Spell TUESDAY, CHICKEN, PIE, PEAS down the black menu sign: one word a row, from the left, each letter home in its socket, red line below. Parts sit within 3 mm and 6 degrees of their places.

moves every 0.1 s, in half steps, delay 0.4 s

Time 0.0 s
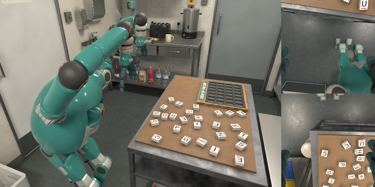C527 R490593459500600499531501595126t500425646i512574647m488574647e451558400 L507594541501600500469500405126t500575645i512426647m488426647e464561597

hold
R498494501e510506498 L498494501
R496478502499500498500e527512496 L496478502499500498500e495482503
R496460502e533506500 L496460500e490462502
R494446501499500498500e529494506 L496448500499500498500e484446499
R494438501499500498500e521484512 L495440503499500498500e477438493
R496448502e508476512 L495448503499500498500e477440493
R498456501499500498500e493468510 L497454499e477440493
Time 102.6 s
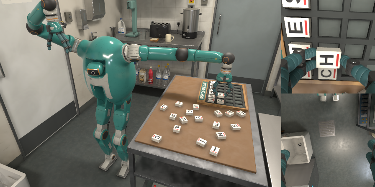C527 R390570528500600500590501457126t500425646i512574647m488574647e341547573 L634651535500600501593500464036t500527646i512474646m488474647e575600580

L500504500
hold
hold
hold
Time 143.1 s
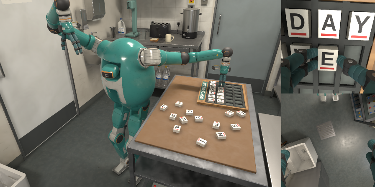C527 R408570524500600500578501437126t500425646i512574647m488574647e371547578 L650654579500600500536500593027t500521645i512477646m488477646e583614605

Lt500496499i500504499m500504499
Lt500501500i500501500m500501500
Lt500501500i500498500m500498500
Lt500502500i500497500m500497500
L500496500i500497500m500497500
L499492498
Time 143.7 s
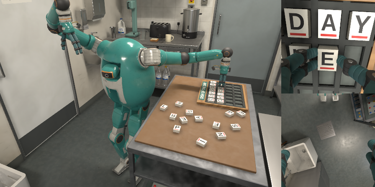C527 R408570524500600500578501437126t500425646i512574647m488574647e371547578 L650654579500600500536500593028t500522645i512477646m488477646e582614605

L499486498i500498500
L500482500t500502500i500499500
L500486500
Lt500502500
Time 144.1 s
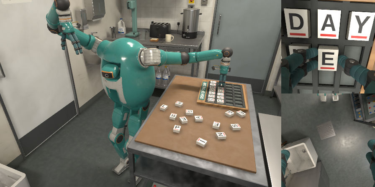C527 R408570524500600500578501437126t500425646i512574647m488574647e371547578 L650654579500600500536500593033t500525645i512475646m488475646e583614605

hold
hold
L497488488500502500500t500509500i500492500m500491500
L491476471500506500500t500510500i500490500m500490500
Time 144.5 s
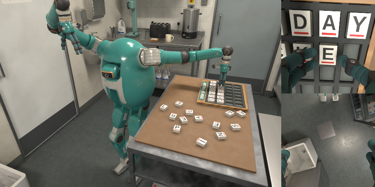C527 R408570524500600500578501437126t500425646i512574647m488574647e371547578 L650651579500600500536500593035t500526645i512474646m488474646e583613605

L483474450500512500500i500492500e509500487
L477480431500518500500e513508481
L469490409500524500500e516512473
L463498392500528500500e522514466
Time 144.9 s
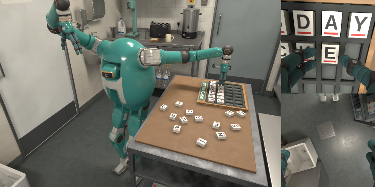C527 R408570524500600500578501437126t500425646i512574647m488574647e371547578 L649648576500600500538500593048t500533645i512468646m488468646e584612605

L458500381500530500500e525512455
L455500375499532503500e530512446
L457498374501532502500e533510438
L457500374498532501500e534508431
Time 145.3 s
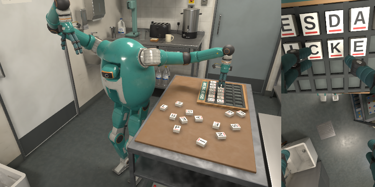C527 R408570524500600501578501437126t500425646i512574647m488574647e371547578 L643646557501600500552499585055t500537645i512464646m488465646e587614599

L457498374498532501500e533486434
L457498374498532501500e533474429
L456498373500532500500
L457500374500532500500
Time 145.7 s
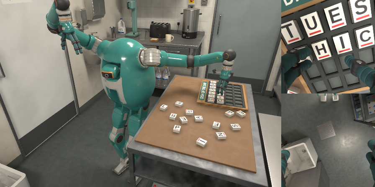C527 R408570524499600500578501438126t500425646i512574647m488574647e371546578 L634646530500600500571500570055t500537645i512464646m488464646e594616586

L457500374498532501500
L457500374498532501500
L457498374497532499500e505492392
L456498373497532499500e499484388
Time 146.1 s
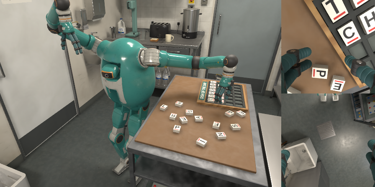C527 R408570524500600500578501437126t500425646i512574647m488574647e371547578 L625646502500600501586500551055t500537645i512464646m488464646e600611568

L457500374498532501500e494460392
L458502376500532500500e486454394
L461512388499528498500
L465522402497524499500
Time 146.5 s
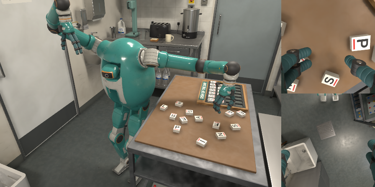C527 R408570524500600500578501437126t500425646i512574647m488574647e371547578 L616646475500600500596500530055t500537645i512464646m488464646e602609545

L475526428498518501500
L485522454498512501500
L494512478
hold
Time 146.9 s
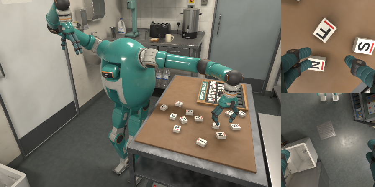C527 R408570524500600500578501437126t500425646i512574647m488574647e371547578 L607648451500600501600500509055t500537645i512464646m488464646e597602524

L500500500
hold
hold
hold
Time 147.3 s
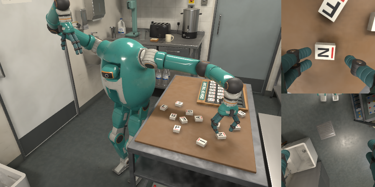C527 R408570524500600500578501437126t500425646i512574647m488574647e371547578 L606651444500600500600500503055t500537645i512464646m488464646e595601518

L498502501
hold
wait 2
L494520501500502500500t500492500i500508500m500508500
L488538503500504500500t500497500i500502500m500502500
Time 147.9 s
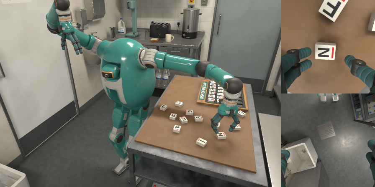C527 R408570524500600500578501437126t500425646i512574647m488574647e371547578 L605652445500600500600500504055t500537645i512464646m488464646e595601518

L492536502t500489498i500508499m500508499
L497522499t500495500i500505500m500505500
L500510500
L500504500i500500501m500500501
Lt500491498i500506499m500506499
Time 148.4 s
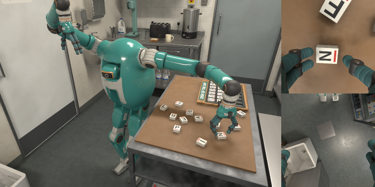C527 R408570524500600500578501437126t500425646i512574647m488574647e371547578 L604657445500600500600500502047t500532645i512468646m488468646e595604519

Lt500483494i500513496m500513496
Lt500483494i500514496m500514496
L500498500t500484495
L500490500t500486496i500512497m500512497
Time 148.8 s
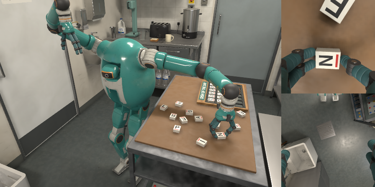C527 R408570524500600500578501437126t500425646i512574647m488574647e371547578 L604659445500600500600500502036t500526645i512473646m488473646e595604519

L502480504t500488497i500511498m500511498
L504470514t500489497i500510498m500510498
L509466529500502500500i500509498m500509498
L518466549500504500500t500490497i500508498m500508498
L526468570500506500500t500491498i500507499m500507499
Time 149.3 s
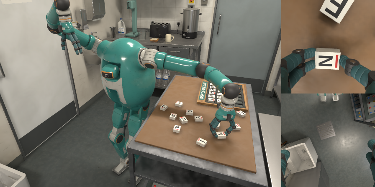C527 R408570524500600500578501437126t500425646i512574647m488574647e371547578 L604657445500600500600500502035t500526645i512473646m488474646e595604519

L533472590500506500500
L538476606500508500500t500492498m500506499
L543482617500510500500i500506498
L544486623502510499500t500493499i500506499m500505499e510512608
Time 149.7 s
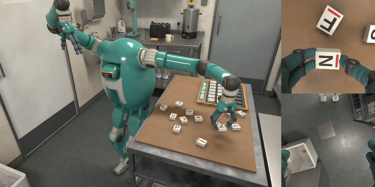C527 R408570524500600500578501437126t500425646i512574647m488574647e371547578 L607649455500600500600500499035t500526645i512473646m488474646e599602528

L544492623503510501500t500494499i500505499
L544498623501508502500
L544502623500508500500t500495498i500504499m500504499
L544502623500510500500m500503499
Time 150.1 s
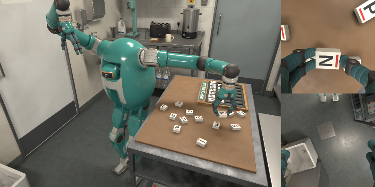C527 R408570524500600500578501437126t500425646i512574647m488574647e371547578 L616645479500600499600500493036t500526645i512473646m488473647e603604551

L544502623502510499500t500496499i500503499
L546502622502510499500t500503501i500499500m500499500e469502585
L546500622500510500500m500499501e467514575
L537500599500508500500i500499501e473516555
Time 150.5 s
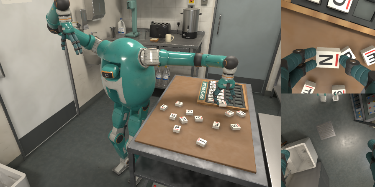C527 R408570524500600500578501437126t500425646i512574647m488574647e371547578 L625645506500600499599500486031t500523644i512475646m488476646e600605574

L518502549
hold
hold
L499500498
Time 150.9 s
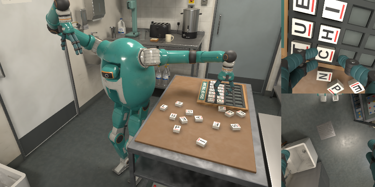C527 R408570524500600500578501438126t500425646i512574647m488574647e371547578 L634645531500600499598500479034t500526645i512475646m488475647e594607591

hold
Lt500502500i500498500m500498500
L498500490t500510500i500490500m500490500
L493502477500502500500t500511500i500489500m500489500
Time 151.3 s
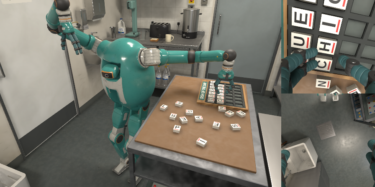C527 R408570524500600500578501437126t500425646i512574647m488574647e371547578 L635645532500600500598500479034t500526645i512475647m488475647e593607591

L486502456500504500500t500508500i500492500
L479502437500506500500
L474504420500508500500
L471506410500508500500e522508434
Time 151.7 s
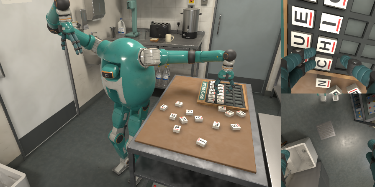C527 R408570524500600500578501437126t500425646i512574647m488574647e371547578 L634645530500600500598500478049t500534645i512468647m488468647e594607590

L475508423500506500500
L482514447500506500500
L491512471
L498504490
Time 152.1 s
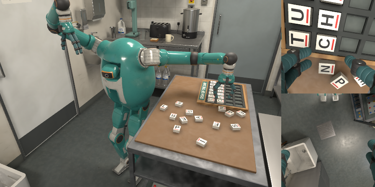C527 R408570524500600500578501437126t500425646i512574647m488574647e371547578 L629646514500600500596500473055t500537645i512464647m488464647e598608579

L499500498
hold
hold
L499516498
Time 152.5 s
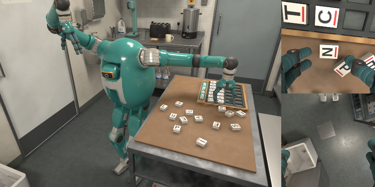C527 R408570524500600500578501438126t500425646i512574647m488574647e371547578 L627648506500600500596500471056t500537645i512464647m488464647e600609573

L500536496
L500544496
L500538500
L500526500
L500518500
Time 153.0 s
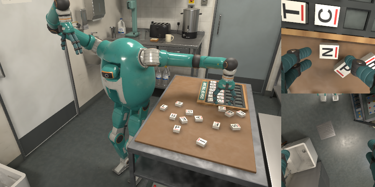C527 R408570524500600500578501437126t500425646i512574647m488574647e371547578 L627651506500600500596500471056t500537645i512464647m488464647e599610573

L500510500
hold
hold
L500500500
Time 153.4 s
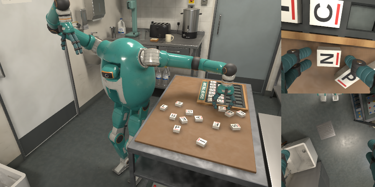C527 R408570524500600500578501437126t500425646i512574647m488574647e371547578 L627658506500600500596500470056t500537645i512464647m488464647e599613574

hold
hold
L502500499
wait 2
L500498500t500499500i500502500m500502500
Lt500490500i500510500m500510500
Lt500496500i500503500m500503500
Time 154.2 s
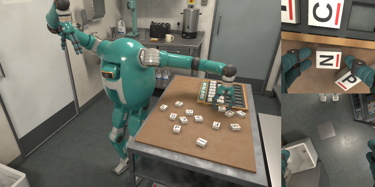C527 R408570524500600500578501437126t500425646i512574647m488574647e371547578 L627658506500600500596500471056t500537645i512464647m488464647e599614574

Lt500488497i500509498m500509498
Lt500495500i500505500m500505500
Lt500493499i500507499m500506499
Lt500485496i500512497m500512497
Lt500481493i500515495m500515495
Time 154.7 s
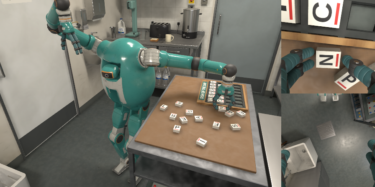C527 R408570524500600500578501437126t500425646i512574647m488574647e371547578 L627658506500600500596500471044t500531645i512470647m488469647e599613574

Lt500484495i500513497m500512497
L500498500m500512497
L500490500t500486496i500512497m500511498
L501480502t500487496i500511497m500510498
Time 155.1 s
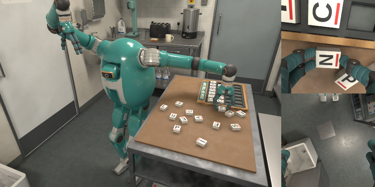C527 R408570524500600500578501437126t500425646i512574647m488574647e371547578 L627658506500600500596500470035t500526644i512474646m488474646e599613574

L503472512t500488497i500510498
L508466527t500489497m500509498
L516466548t500490497i500509498m500508498e495488531
L521468563500502500500i500508498
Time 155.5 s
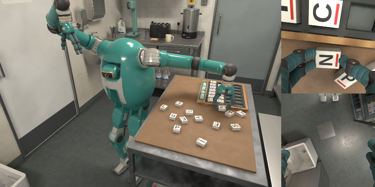C527 R408570524500600500578501437126t500425646i512574647m488574647e371547578 L627656506500600500596500470035t500526645i512474646m488474646e599612574

L527472582t500491498m500507499
L533476595500502500500
L536482607500502500500i500507498e471494562
L539488612500504500500t500492498m500506499e470510554
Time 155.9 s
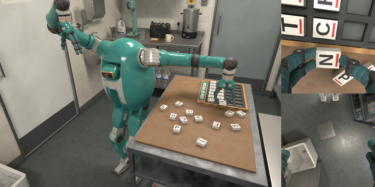C527 R408570524500600500578501438126t500425646i512574647m488574647e371546578 L630649515500600500595500470035t500526645i512474646m488474646e598609580

L540494614i500506499e469516547
L539500612t500493498e471514542
L538502615502502499500m500505499e473512537
L538500615502504499500e477510531
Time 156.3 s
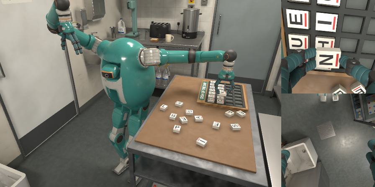C527 R408570524500600501578501437126t500425646i512574647m488574647e371547578 L637644537500600500595500468036t500526645i512474646m488474647e592608593

L538500615i500506499e482506524
L539502612e486504518
L536510600502502499500t500494499i500505499e490502511
L529516586e493502508
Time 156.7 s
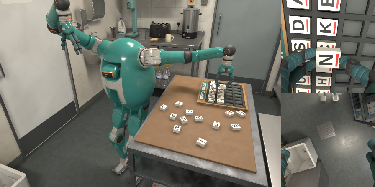C527 R408570524500600500578501437126t500425646i512574647m488574647e371547578 L645644562500600500594500466036t500527645i512474647m488474647e586610601

L522520562501502497500e495502504
L515520542m500504499
L507512521t500494498
Lt500495499i500504499
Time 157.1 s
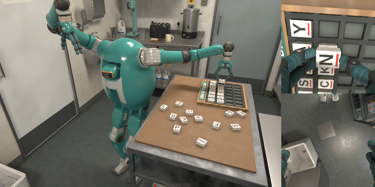C527 R408570524500600500578500437126t500425646i512574647m488574647e371547578 L652646584499600500594501465036t500527645i512474647m488474647e584611604

Lm500503499
hold
L500502500
L500508500
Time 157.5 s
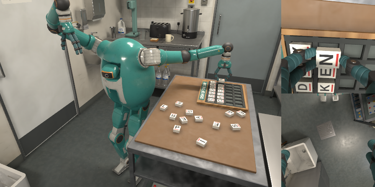C527 R408570524500600500578501437126t500425646i512574647m488574647e371547578 L654649590500600500594500465036t500527645i512474647m488473647e584611604

L501516497500498500500
L501520497
L499518498
L500514500
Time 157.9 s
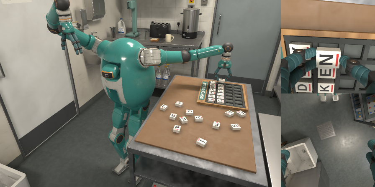C527 R408570524500600500578501437126t500425646i512574647m488574647e371547578 L654649590500600500594500465037t500527645i512474647m488473646e584611604

L500510500
L500508500
hold
hold
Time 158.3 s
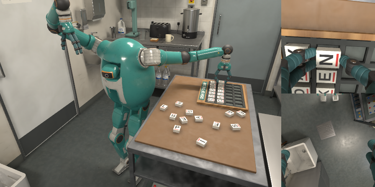C527 R408570524500600500578501437126t500425646i512574647m488574647e371547578 L654653589500600500594500465037t500527645i512474647m488473646e583613604

hold
Lt500497499i500502499m500502499
Lt500501500i500501500m500501500
Lt500502500i500499500m500498500
Lt500503500i500497500m500497500
L500496500i500497500m500497500
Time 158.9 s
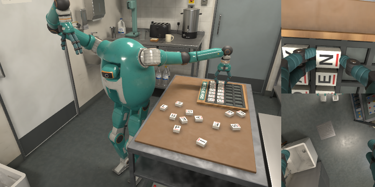C527 R408570524500600500578501437126t500425646i512574647m488574647e371547578 L654654589500600500594500465037t500527645i512473647m488473646e583614604

L500492500i500497500
L500486500t500501500
L500482500
L500486500
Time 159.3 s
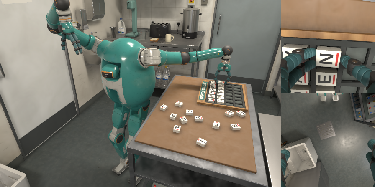C527 R408570524500600500578501437126t500425646i512574647m488574647e371547578 L654654589500600500594500465042t500530645i512471647m488471646e583614604

hold
hold
hold
L493488490t500502500i500498500m500498500
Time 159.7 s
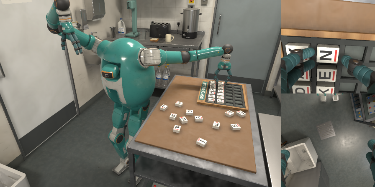C527 R408570524500600500578501437126t500425646i512574647m488574647e371547578 L654651589500600500594500465044t500531645i512470647m488470646e583612605

L484478474498500501500e500504500
L472476458e496512500
L460482442e494518501
L447490423501502502500e494526496
L437496408e497526493
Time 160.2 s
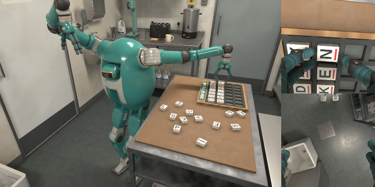C527 R408570524500600500578501437126t500425646i512574647m488574647e371547578 L653649588500600500594500465046t500532645i512469647m488469646e583612605

L432498397e499516494
L429500394e505506491
L424500394e511504486
L424500394e518502476
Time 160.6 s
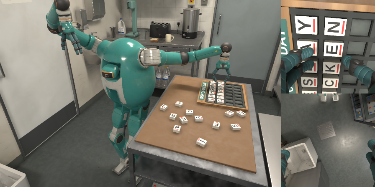C527 R408570524500600500578501437126t500425646i512574647m488574647e371547578 L644646574500600500594500465047t500533645i512468647m488468646e582617604

L424500394499502503500e524502467
L424500394e529502458
L422498395e534492454
L421498396e538478449
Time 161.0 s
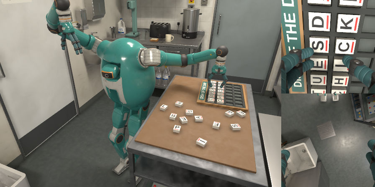C527 R408570524500600500578501437126t500425646i512574647m488574647e371547578 L629646551501600500594499465047t500533645i512468647m488468646e584618601

L418500399
L419500401
L418498399e540472420
L416498400501502502500e537466410
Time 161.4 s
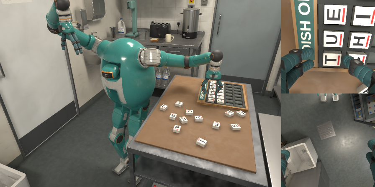C527 R408570524500600500578501437126t500425646i512574647m488574647e371547578 L613646528500600500593500464047t500533645i512468647m488468646e591616592

L416500405
L416498405
L413498404
L414498405
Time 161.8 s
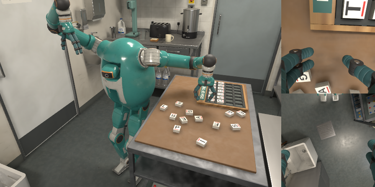C527 R408570524500600500578501437126t500425646i512574647m488574647e371547578 L595645506500600500593500464047t500533645i512468647m488468646e599611574

L412498406
L413500408498502501500
L419512416
L431524428
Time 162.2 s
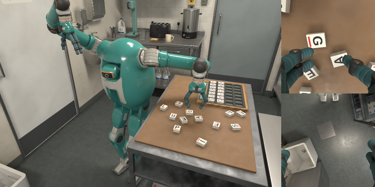C527 R408570524500600500578501437126t500425646i512574647m488574647e371547578 L576645485500600500593500463047t500533645i512468647m488468646e602609549

L451526446
L469522466
L484512485
L496504495
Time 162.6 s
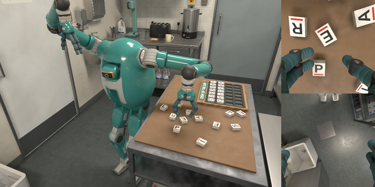C527 R408570524500600500578501437126t500425646i512574647m488574647e371547578 L558647466500600500593500462047t500533645i512468647m488468646e598604526

hold
hold
L496522495
L494544492
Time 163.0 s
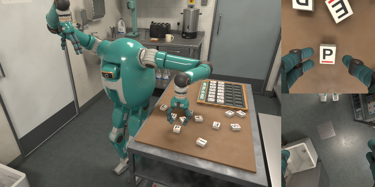C527 R408570524500600500578501437126t500425646i512574647m488574647e371547578 L553651460500600499593500462047t500533645i512468647m488468646e596602520

L497540493
L499524498501500502500
L500510500
L500502500500500500500
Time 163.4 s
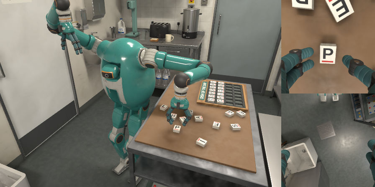C527 R408570524500600500578501437126t500425646i512574647m488574647e371547578 L552654459500600499593500462047t500533645i512468647m488468646e596603520

L500500500
hold
Lt500496500i500504500m500504500
Lt500492500i500507500m500507500
